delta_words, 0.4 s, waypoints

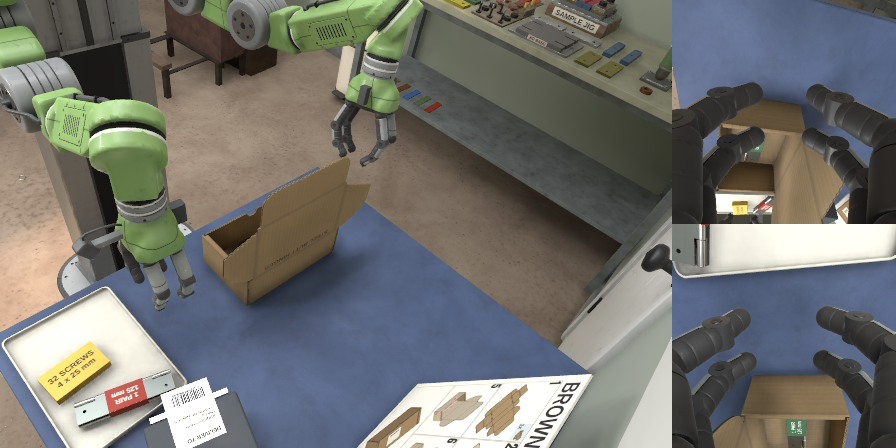R -168 602 433, 5 100 -4, -67 6 74, 45, tips 19 -30 146, 18 31 146, -18 30 146, -18 -30 146. L 130 546 737, -6 97 -24, 85 -8 -52, 30, tips 18 23 147, 18 -23 147, -18 -23 146, -18 23 147. Base. Camera 700, 11 71 70, 99 -16 0

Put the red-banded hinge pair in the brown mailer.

R left 40 down 45 near 148 tipaway 3 cw 14 tipleft 2 open 1t500500500i500500500m500500500r500500500 L left 1 up 1 near 1 close 1t500500499i500500500m500500500r500501500 B500500500
